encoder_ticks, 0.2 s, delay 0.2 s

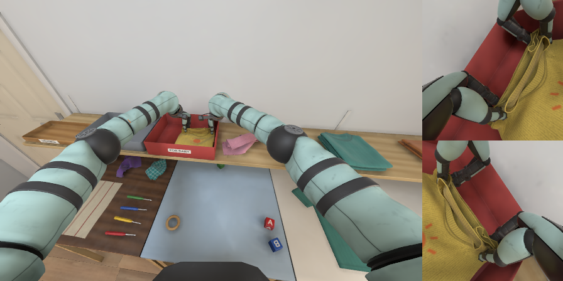R joints 87 11 -71 32 90 -68 48, 656 0 366, -9 1 -100, 98 20 -8, 1, tips 12 27 106, 18 41 105, 3 40 106. L joints 80 28 -62 40 97 -68 22, 672 125 367, -8 1 -100, -91 41 8, 1, tips 13 -28 106, 18 -42 105, 2 -41 105. Torso joints 411. Base. Head 0 40. Camera 84 1 793, 76 0 -65, 0 -100 0
3041,2178,1243,2410,3071,1278,2599,1,12,27,106,18,41,105,3,40,106,2956,2361,1338,2503,3149,1280,2293,1,13,-28,106,18,-42,105,2,-41,105,411,0,0,2048,2048,2504

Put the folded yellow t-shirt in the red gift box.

3041,2177,1239,2409,3058,1294,2597,35,13,14,105,17,63,106,4,65,106,2954,2360,1342,2498,3146,1292,2278,34,12,-13,104,18,-63,105,4,-64,105,411,0,0,2048,2049,2503
